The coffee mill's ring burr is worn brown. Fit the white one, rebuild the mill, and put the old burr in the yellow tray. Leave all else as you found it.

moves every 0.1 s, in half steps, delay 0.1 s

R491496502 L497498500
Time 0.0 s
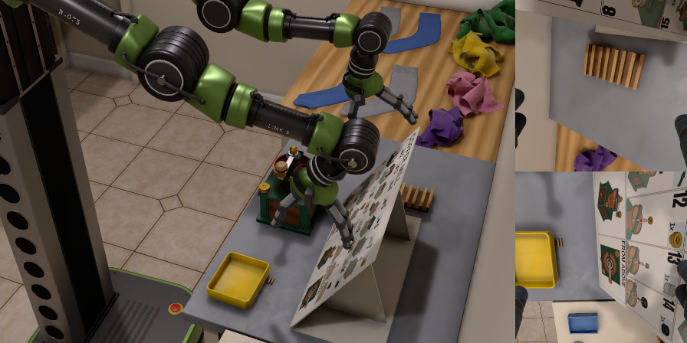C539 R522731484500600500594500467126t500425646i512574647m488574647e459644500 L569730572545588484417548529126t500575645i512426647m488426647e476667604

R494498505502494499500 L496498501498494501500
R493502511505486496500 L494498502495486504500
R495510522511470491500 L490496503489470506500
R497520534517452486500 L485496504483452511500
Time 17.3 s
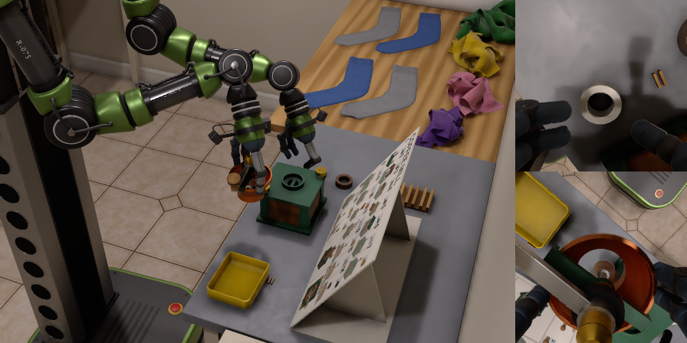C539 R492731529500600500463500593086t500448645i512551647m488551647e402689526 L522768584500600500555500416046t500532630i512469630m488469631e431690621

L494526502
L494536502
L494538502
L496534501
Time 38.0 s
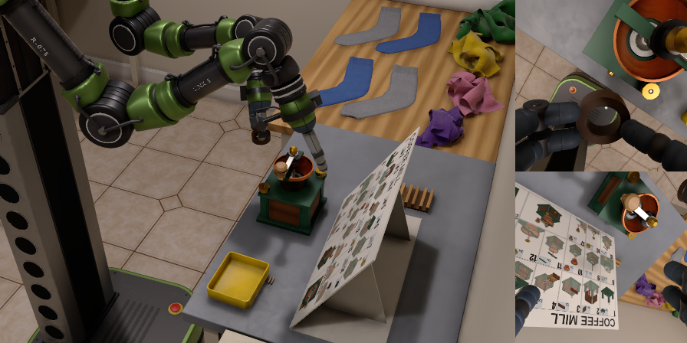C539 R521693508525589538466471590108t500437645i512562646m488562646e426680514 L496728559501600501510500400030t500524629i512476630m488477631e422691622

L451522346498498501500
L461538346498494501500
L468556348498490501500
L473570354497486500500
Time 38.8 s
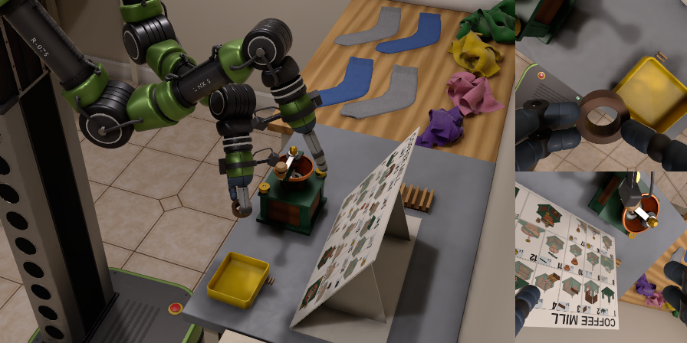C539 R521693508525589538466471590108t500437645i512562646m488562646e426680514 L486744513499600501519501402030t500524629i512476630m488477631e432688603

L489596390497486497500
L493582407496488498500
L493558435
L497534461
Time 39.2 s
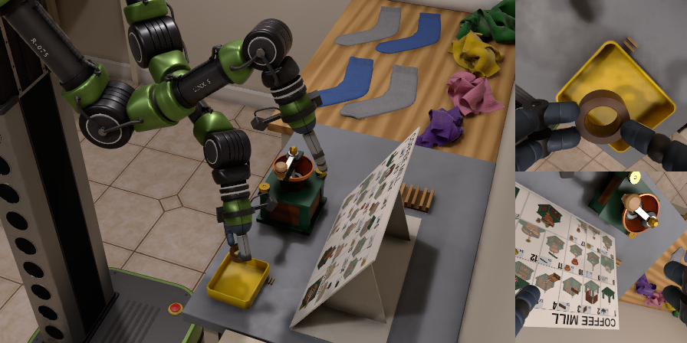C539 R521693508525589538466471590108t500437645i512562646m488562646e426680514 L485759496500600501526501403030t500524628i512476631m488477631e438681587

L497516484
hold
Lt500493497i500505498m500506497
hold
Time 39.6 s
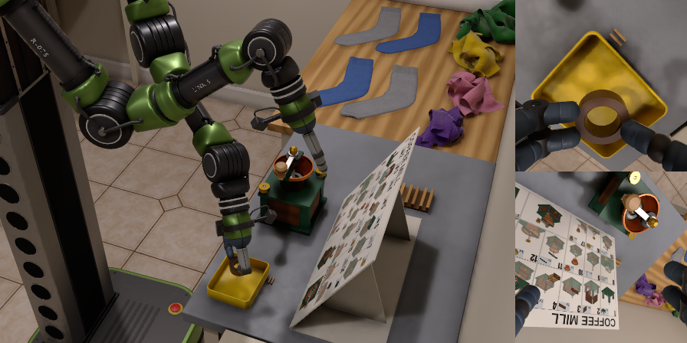C539 R520693508525589538466471590108t500437645i512562646m488562646e426680514 L485763492500600500527500404030t500523628i512475631m488477631e440677581

hold
hold
L498498501
hold
L501500504
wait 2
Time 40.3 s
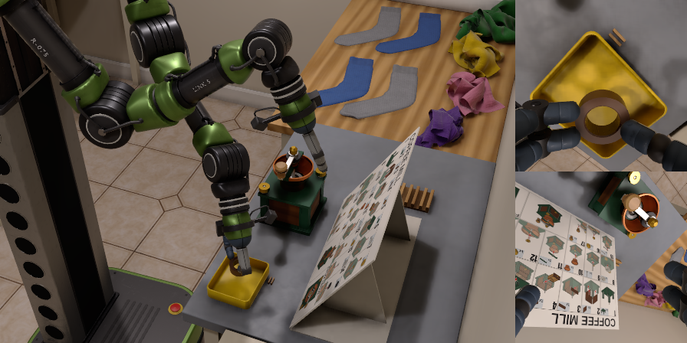C539 R521693508525589538466471589108t500437645i512562646m488562646e426680514 L485763492500600500527500404030t500523628i512475631m488477631e440677581

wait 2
L497506503
L496516501
L494536499
L494548499
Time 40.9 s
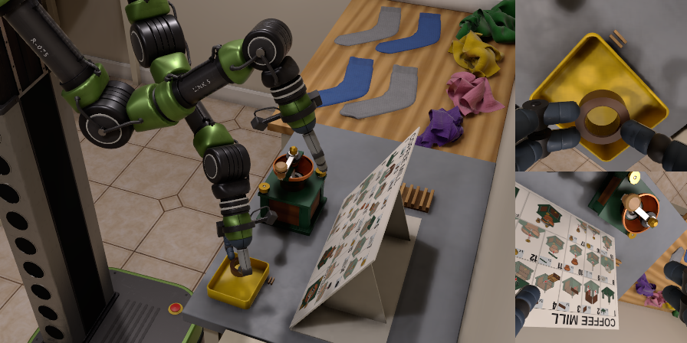C539 R521693508525589538466471590108t500437645i512562646m488562646e426680514 L485764493500600500527500404030t500523628i512475631m488477631e441677580

L493554501
L494548502i500506498
L495536504t500491496m500507497
L495522504i500507497m500508496
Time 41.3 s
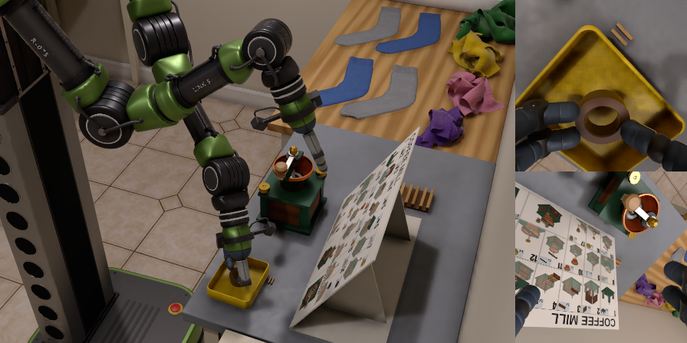C539 R521693508525589538466471590108t500437645i512562646m488562646e426680514 L484772492500600500527500404030t500524628i512475631m488477631e443673575

hold
hold
Li500507498
hold
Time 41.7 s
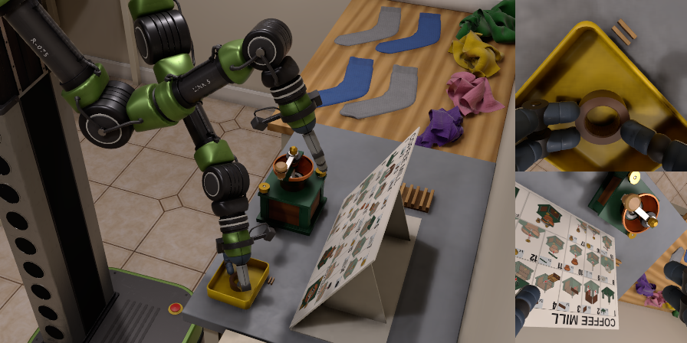C539 R520693508525589538466471590108t500437645i512562646m488562646e426680514 L484775492500600500527500404030t500523628i512475631m488477631e445670572

L498500504
hold
hold
hold
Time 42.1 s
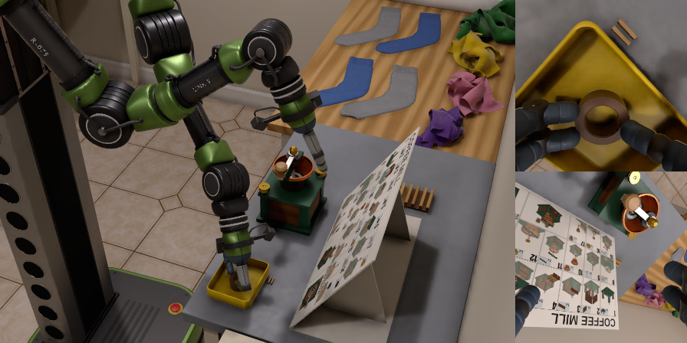C539 R521693508525589538466471590108t500437645i512562646m488562646e426680514 L484775492500600499527499404030t500523628i512475631m488477631e445670572

Lt500495498i500504499m500504498
Lt500500501i500501500m500501500
Lt500502500i500498500m500498500
Lt500503500i500497500m500497500
Lt500505500i500496500m500496500
hold
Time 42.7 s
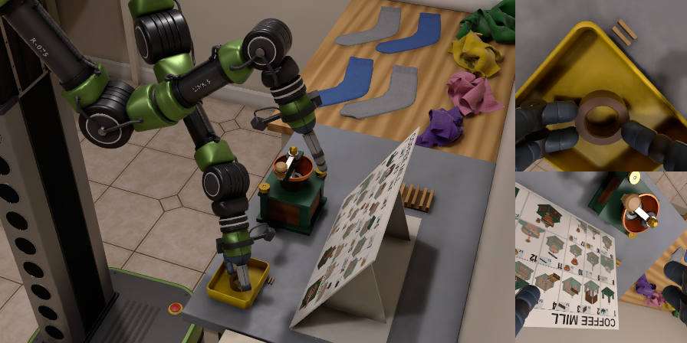C539 R521693508525589538466471590108t500437645i512562646m488562646e426680514 L484775492500600499527499404033t500524627i512473631m488475631e445670572

hold
Lt500502501m500498500
L497494503t500501500
L497484503
L497468503t500499500
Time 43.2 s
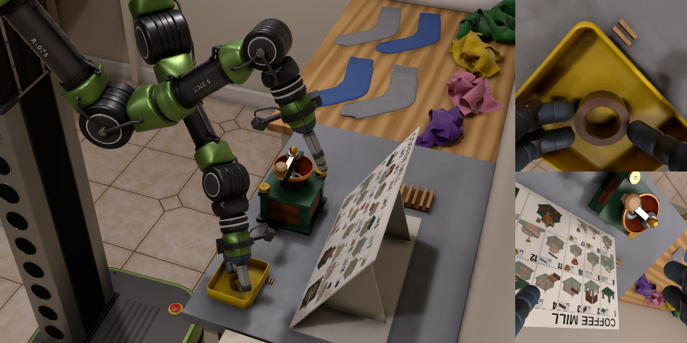C539 R521693508525589538466471589108t500437645i512562646m488562646e426680514 L484775492500600500527500404040t500529628i512471631m488472631e445670572

L500446503m500498500
L506422501497500497500t500500501m500499500
L513400500493500495500t500501501i500500499
L519390498491500495500
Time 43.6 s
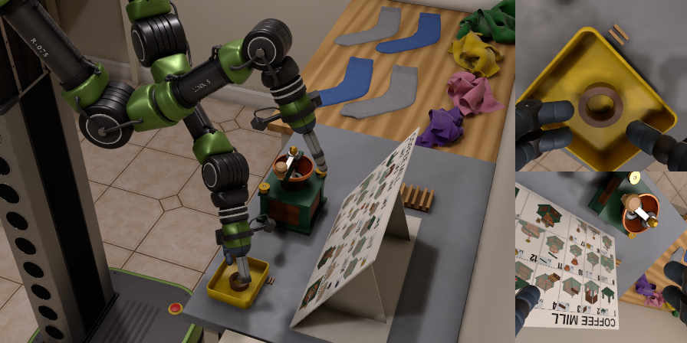C539 R520693508525589538466471589108t500437645i512562646m488562646e426680514 L485767492501600499527499404040t500528628i512471631m488471631e442675578

L522392498489500493500t500501501
L519410498
L514438499493500495500m500501499
L507464499
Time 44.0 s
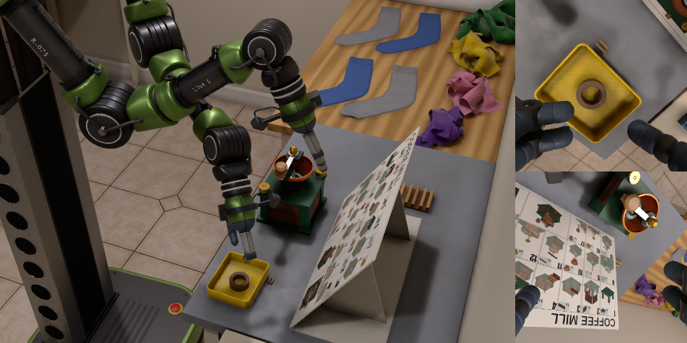C539 R521693508525589538466471589108t500437645i512562646m488562646e426680514 L488751491504600494526493404041t500529629i512471630m488471631e439680585

hold
hold
hold
hold
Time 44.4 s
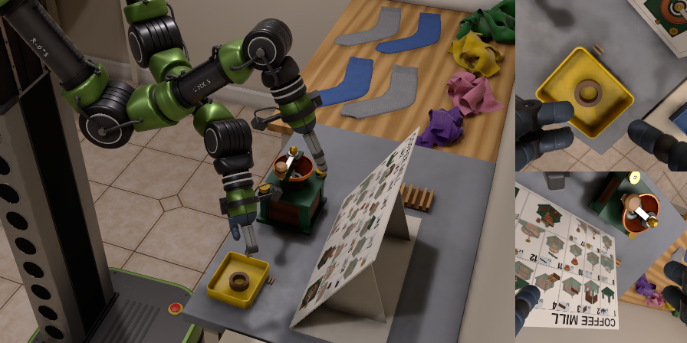C539 R521693508525589538466471589108t500437645i512562646m488562646e426680514 L489748491505600493526492404041t500529630i512471630m488472630e438680586

hold
hold
hold
hold
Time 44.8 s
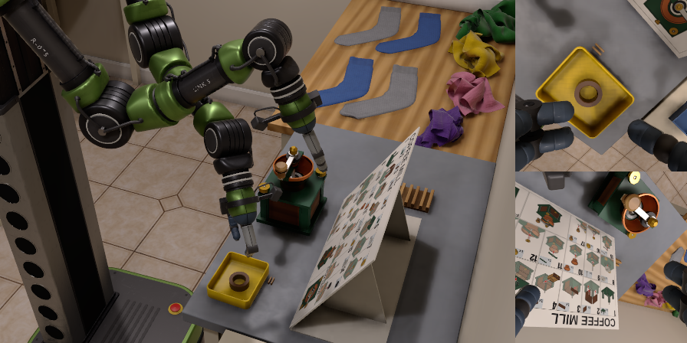C539 R521693508525589538466471590108t500437645i512562646m488562646e426680514 L489748491505600493526492404041t500529630i512471630m488472630e438680586

hold
hold
hold
hold
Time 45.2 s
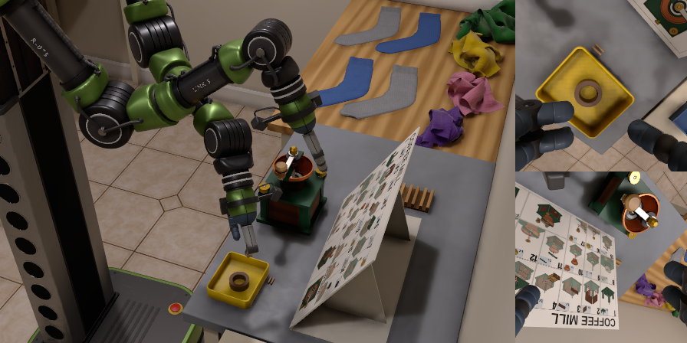C539 R521693508525589538466471590108t500437645i512562646m488562646e426680514 L489748491505600493526492404041t500529630i512471630m488472630e439680586

done
